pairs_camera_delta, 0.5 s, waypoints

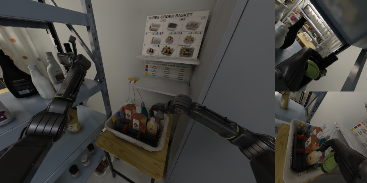R 110 164 558, -4 82 57, -51 -50 69, 49, tips 15 15 124, 24 79 125, 6 79 125, -10 40 66, -21 39 60. L -426 -232 579, -27 -48 83, 96 -13 24, 31, tips 15 -24 124, 20 -69 125, 4 -70 125, -12 -71 122, -27 -69 110. Base. Head -7 30. Camera 1434, 0 -87 -50

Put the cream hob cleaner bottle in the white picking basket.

R: position x=+0 y=+0 z=-1 rotation rx=+0.1 ry=+0.0 rz=+0.0 grip=-1 thumb thumb_x=+0 thumb_y=+0 thumb_z=+0 index index_x=+0 index_y=+0 index_z=+0 middle middle_x=+0 middle_y=+0 middle_z=+0 ring ring_x=+0 ring_y=+0 ring_z=+0 little little_x=+0 little_y=+0 little_z=+0 | L: position x=+56 y=+49 z=-92 rotation rx=+0.0 ry=+0.1 rz=+0.1 grip=-15 thumb thumb_x=+2 thumb_y=-24 thumb_z=-8 index index_x=+0 index_y=+16 index_z=-4 middle middle_x=+0 middle_y=+7 middle_z=-2 ring ring_x=+0 ring_y=+5 ring_z=-1 little little_x=+0 little_y=+1 little_z=+0 | base forward=+0 left=+0 turn_left=+0.0
